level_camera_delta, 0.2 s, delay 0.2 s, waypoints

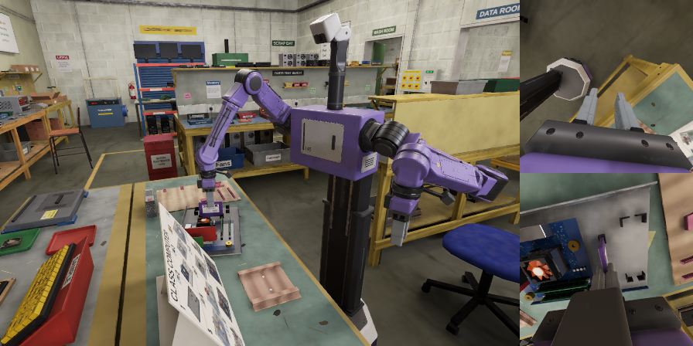R -215 525 1086, 0 100 0, -11 0 99, 6. L 363 424 659, 0 100 0, -63 0 -78, 33. Base. Camera 599, -1 34 94, 100 2 0

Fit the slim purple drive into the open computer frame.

R500512500500501500494 L499499500500501500500 B500500500
